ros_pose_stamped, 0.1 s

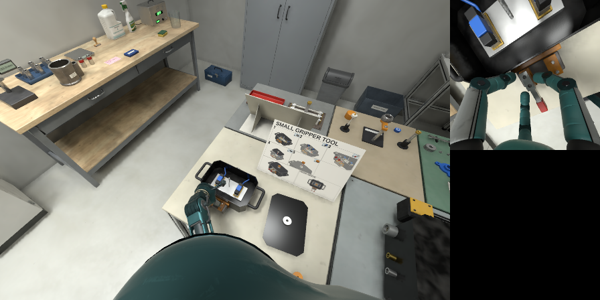R 467 -21 78, 20 -17 -97, -95 19 -23, 37, tips 0 -27 153, 22 13 153, -24 14 153. Base. Head -12 52. Camera 104 -16 913, 60 -13 -79, -21 -98 0
pose: {position: {x: 0.4667, y: -0.0212, z: 0.0778}, orientation: {x: -0.623, y: 0.771, z: -0.130, w: 0.026}}
gripper: {position: 0.0371}
thumb: {thumb_x: 0.0000, thumb_y: -0.0272, thumb_z: 0.1531}
index: {index_x: 0.0221, index_y: 0.0127, index_z: 0.1529}
middle: {middle_x: -0.0242, middle_y: 0.0140, middle_z: 0.1534}
base: {forward: 0.0000, left: 0.0000, turn_left: 0.000}
head: {pan: -0.210, tilt: 0.907}

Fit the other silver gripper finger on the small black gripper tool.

pose: {position: {x: 0.4666, y: -0.0213, z: 0.0779}, orientation: {x: -0.623, y: 0.771, z: -0.129, w: 0.026}}
gripper: {position: 0.0348}
thumb: {thumb_x: 0.0000, thumb_y: -0.0264, thumb_z: 0.1530}
index: {index_x: 0.0223, index_y: 0.0126, index_z: 0.1526}
middle: {middle_x: -0.0217, middle_y: 0.0131, middle_z: 0.1529}
base: {forward: -0.0003, left: 0.0000, turn_left: 0.000}
head: {pan: -0.213, tilt: 0.909}
